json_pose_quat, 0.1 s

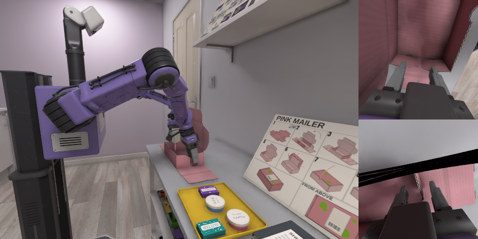R 529 -93 45, 25 -1 -97, -2 -100 0, 52. L 516 135 76, 1 0 -100, -100 4 -1, 56. Base. Camera 212 -817 362, 32 93 -16, 95 -32 0
{"right": {"position": [0.529, -0.093, 0.045], "rotation": [0.003, 0.992, -0.007, 0.128], "gripper": 0.052}, "left": {"position": [0.516, 0.135, 0.076], "rotation": [0.002, -0.692, 0.722, -0.003], "gripper": 0.056}, "base": [0.000, 0.000, 0.000]}

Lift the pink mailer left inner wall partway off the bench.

{"right": {"position": [0.522, -0.095, 0.042], "rotation": [0.002, 0.996, -0.003, 0.088]}, "left": {"position": [0.516, 0.135, 0.072], "rotation": [0.000, -0.692, 0.722, -0.002]}}
